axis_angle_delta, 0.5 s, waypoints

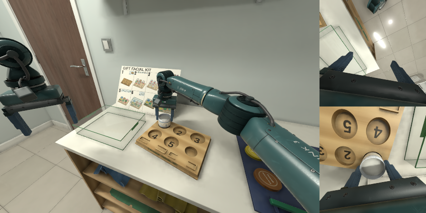R 596 -19 64, 0 0 -100, 17 99 0, 64. L 399 350 174, 0 0 -100, -50 87 0, 110. Base. Camera 120 1 402, 87 1 -49, 1 -100 0

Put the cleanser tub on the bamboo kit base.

right position: 0.0 0.0 -1.9; rotation: 0.12 -0.90 0.43 0.1; gripper: 5.7
left position: 0.0 0.0 0.0
base: 0.0 0.0 0.0
